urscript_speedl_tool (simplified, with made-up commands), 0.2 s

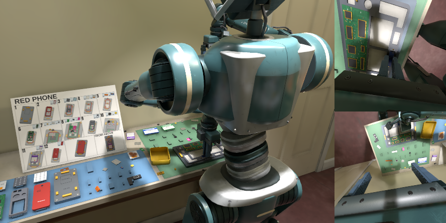R 207 291 1068, 0 100 0, -93 0 -37, 110. L 165 624 888, 0 100 0, 39 0 -92, 11. Base. Camera 656, 0 44 90, 100 0 0

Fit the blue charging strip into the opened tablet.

right: speedl(in_tool([0.000, 0.000, 0.000, 0.00, 0.00, 0.00]), a=5)
right: rq_move(0)
left: speedl(in_tool([0.000, 0.005, 0.010, 0.00, 0.00, 0.00]), a=5)
left: rq_move(255)
set_base([0.000, 0.000, 0.00])
